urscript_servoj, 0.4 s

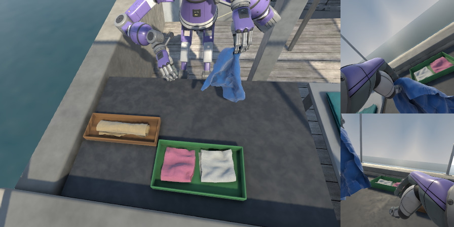R joints 83 50 -62 116 28 -44 79, 584 -66 970, 31 54 -78, 93 1 38, 34, tips 15 22 124, 21 71 125, 4 72 125, -13 72 122. L joints 105 33 -38 104 32 -106 45, 614 196 1159, 29 7 -96, -94 -19 -29, 0, tips 15 -44 122, 21 -58 125, 4 -58 125, -12 -54 122. Torso joints 396. Base. Camera 1219 77 1647, -50 -17 -85, -15 98 -11
servoj([1.4479, 0.8761, -1.0749, 2.0317, 0.4818, -0.7675, 1.3847]) # right
rq_move(164) # right
set_thumb([0.015, 0.022, 0.124]) # right
set_index([0.021, 0.071, 0.125]) # right
set_middle([0.004, 0.072, 0.125]) # right
set_ring([-0.013, 0.072, 0.122]) # right
servoj([1.8274, 0.5763, -0.6691, 1.8125, 0.5564, -1.8521, 0.7814]) # left
rq_move(255) # left
set_thumb([0.015, -0.044, 0.122]) # left
set_index([0.021, -0.058, 0.125]) # left
set_middle([0.004, -0.058, 0.125]) # left
set_ring([-0.012, -0.054, 0.122]) # left
set_torso([0.396])
set_base([0.000, 0.000, 0.0000])

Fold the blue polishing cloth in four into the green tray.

servoj([1.4442, 0.8754, -1.0761, 2.0290, 0.4792, -0.7642, 1.3851]) # right
rq_move(163) # right
set_index([0.021, 0.072, 0.125]) # right
servoj([1.9597, 0.4963, -0.6966, 1.7624, 0.6233, -1.8897, 0.7023]) # left
set_thumb([0.017, -0.062, 0.114]) # left
set_index([0.020, -0.046, 0.120]) # left
set_middle([0.004, -0.052, 0.122]) # left
set_torso([0.397])
